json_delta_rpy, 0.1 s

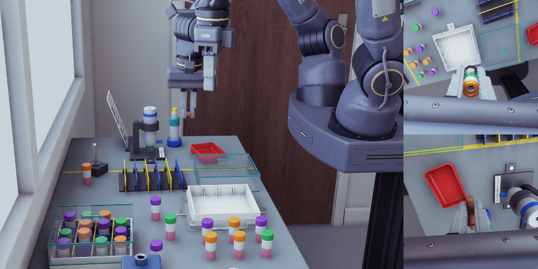R 478 -3 126, 0 -2 -100, 100 -1 0, 10. L 458 259 271, -1 0 -100, -34 -94 1, 18. Base. Camera 608 1309 528, -12 -94 -33, -99 12 3

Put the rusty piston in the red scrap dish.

{"right": {"position": {"x": -5.2, "y": 1.1, "z": -8.6}, "rotation": {"roll": -3.3, "pitch": 0.1, "yaw": 0.2}, "grip": 0.00}, "left": {"position": {"x": 0.1, "y": 0.5, "z": -0.2}, "rotation": {"roll": -0.1, "pitch": 0.0, "yaw": 0.0}, "grip": 0.00}}
